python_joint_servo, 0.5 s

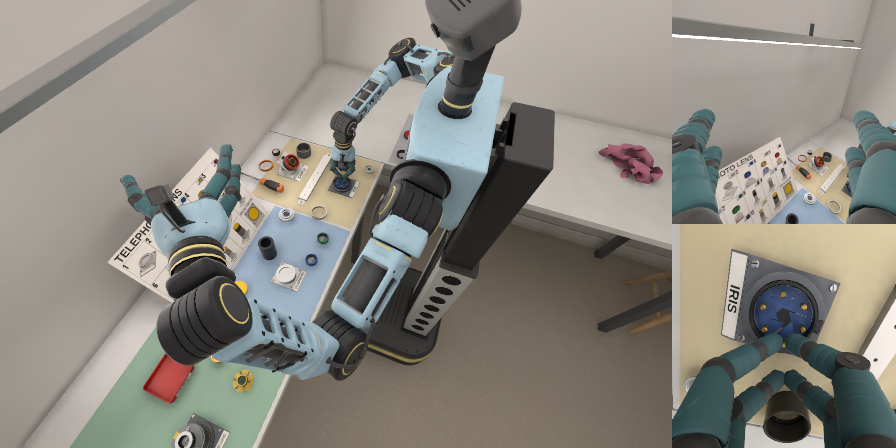R joints 65 53 -99 118 -118 72 -125, 358 -174 41, 0 0 -100, 96 28 0, 1, tips 19 -8 131, 19 9 131, -19 7 131, -19 -6 131. L joints 18 60 53 103 120 -89 72, 378 412 603, 69 -72 -7, -72 -69 6, 112, tips 19 66 131, 19 -66 131, -19 -66 131, -19 66 131. Torso joints 784. Base. Camera 70 616 937, 21 -52 -83, -93 -37 0
right.servo_j([1.139, 0.919, -1.736, 2.054, -2.056, 1.260, -2.186])
right.gripper.move(0.001)
right.move_thumb(0.019, -0.008, 0.131)
right.move_index(0.019, 0.009, 0.131)
right.move_middle(-0.019, 0.007, 0.131)
right.move_ring(-0.019, -0.006, 0.131)
left.servo_j([0.311, 1.052, 0.927, 1.796, 2.096, -1.557, 1.257])
left.gripper.move(0.112)
left.move_thumb(0.019, 0.066, 0.131)
left.move_index(0.019, -0.066, 0.131)
left.move_middle(-0.019, -0.066, 0.131)
left.move_ring(-0.019, 0.066, 0.131)
torso.move(0.784)
base.move(0.000, 0.000, 0.000)

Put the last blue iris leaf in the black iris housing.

right.servo_j([1.128, 0.908, -1.746, 2.039, -2.076, 1.252, -2.188])
right.gripper.move(0.000)
right.move_thumb(0.019, -0.005, 0.130)
right.move_index(0.019, 0.002, 0.128)
right.move_middle(-0.019, 0.003, 0.129)
right.move_ring(-0.019, -0.003, 0.129)
